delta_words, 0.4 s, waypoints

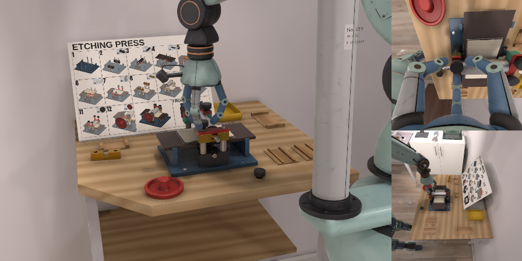R 8 351 965, 1 100 0, 28 0 96, 38, tips 0 -27 147, 23 13 147, -23 13 146. Base. Camera 482, -1 36 93, 100 2 0

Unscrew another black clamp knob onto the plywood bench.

R down 1 cw 55 open 1t500500500i500500500m500500500 B500500500
